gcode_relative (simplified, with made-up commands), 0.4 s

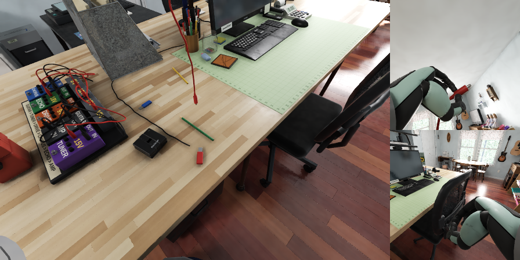R 496 -421 301, 27 58 -77, 91 -42 0, 0, tips 14 34 90, 16 44 91, 6 37 57. L 540 128 601, 19 -96 -23, -38 14 -91, 1, tips 16 -29 90, 16 -48 91, 5 -38 52. Base. Head 16 38. Camera 195 23 480, 59 22 -78, 27 -96 -7

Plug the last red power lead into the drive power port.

T2 G91 G1 X-1.9 Y0.4 Z1.5 A0.0 B0.0 C0.0 S0.0
